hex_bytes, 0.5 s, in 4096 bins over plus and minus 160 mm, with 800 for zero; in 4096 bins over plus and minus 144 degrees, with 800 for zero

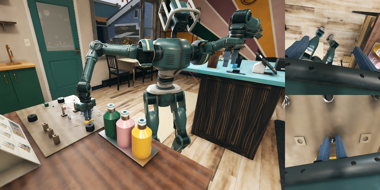R -343 483 769, -1 100 -1, 50 1 87, 15. L 452 113 725, 0 100 0, -73 0 -68, 110. Base. Camera 1307, 1 38 92, 100 -2 0

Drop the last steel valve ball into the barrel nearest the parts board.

7F07FA7197FC7FE7F1FF9800800800800800800000800800800
